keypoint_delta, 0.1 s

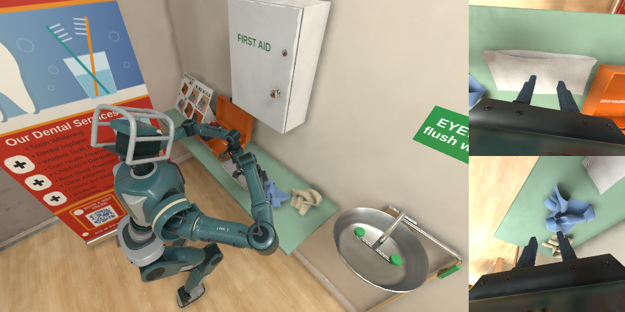R 104 791 602, 36 93 2, -2 -1 100, 39. L -21 871 848, 4 100 5, -45 -2 89, 42. Base. Camera 935, -3 69 73, 100 4 0

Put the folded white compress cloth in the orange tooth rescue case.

R519496495499501501493503501 L516521502485501493502499492 B500500500
